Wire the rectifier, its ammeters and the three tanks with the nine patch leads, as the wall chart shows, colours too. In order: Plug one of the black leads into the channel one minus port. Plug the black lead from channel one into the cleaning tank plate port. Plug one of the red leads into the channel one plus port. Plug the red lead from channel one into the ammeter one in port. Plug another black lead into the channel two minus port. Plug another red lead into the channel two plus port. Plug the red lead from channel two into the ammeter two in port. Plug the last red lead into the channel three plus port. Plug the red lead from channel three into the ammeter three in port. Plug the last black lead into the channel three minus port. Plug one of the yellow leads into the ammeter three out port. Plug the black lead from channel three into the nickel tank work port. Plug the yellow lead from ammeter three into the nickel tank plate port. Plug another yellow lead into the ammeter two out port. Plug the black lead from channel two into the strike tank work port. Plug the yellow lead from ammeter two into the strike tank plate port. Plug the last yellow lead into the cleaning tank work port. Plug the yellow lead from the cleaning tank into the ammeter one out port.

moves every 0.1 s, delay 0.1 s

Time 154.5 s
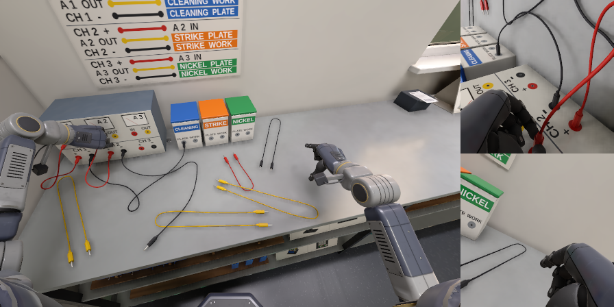C546 R568620354485587547500452588072t515488623i516605624m506544574r490540566l479539560e594624240 L378617376465563569407466483000t519465606i521444608m506456565r490458558l478459553e386598269 E500546

L500500503t501484492i500515491m500499498r500499498
L500500503t501482490i500517489
L500499504t502480488i501519487m500499499l501500499
L500499504t503478486i503521484r500500499
L500499503t504477485
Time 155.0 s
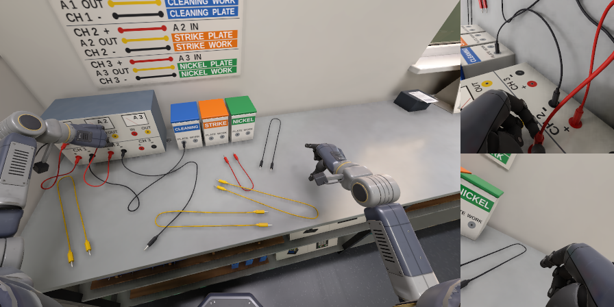C546 R568621355485587547500452588072t515488623i516605624m506544574r490540566l479539560e595624240 L377617377464563569408465483001t518465606i520444608m506455563r490457557l478458551e386598270 E500546

L500499504
L499499505
hold
L499500505
L498500506
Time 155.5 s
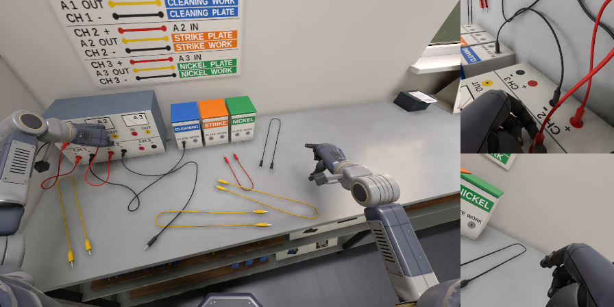C546 R568620355485587547500452588072t515488623i516605624m506544574r490540566l479539560e594624240 L377617378464563569408466484001t519465606i519444608m506455563r490457556l478458551e386597271 E500546

L498500507
L498500507
L498500507
hold
hold
